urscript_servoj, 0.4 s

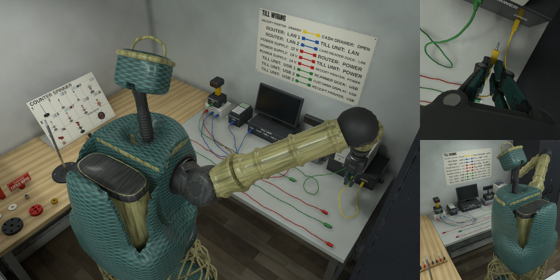R joints 148 47 -7 102 -53 -42 11, 655 -604 126, 6 -1 -100, -7 -100 1, 11. Torso joints 680. Base. Camera -584 -715 1314, 62 44 -65, 56 -83 -3
servoj([2.5794, 0.8278, -0.1231, 1.7771, -0.9282, -0.7253, 0.1890])
rq_move(230)
set_torso([0.680])
set_base([0.000, 0.000, 0.0000])

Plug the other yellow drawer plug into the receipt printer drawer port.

servoj([2.4866, 0.8092, -0.0559, 1.6791, -0.8827, -0.7400, 0.1864])
rq_move(254)
set_base([0.000, 0.000, 0.0002])
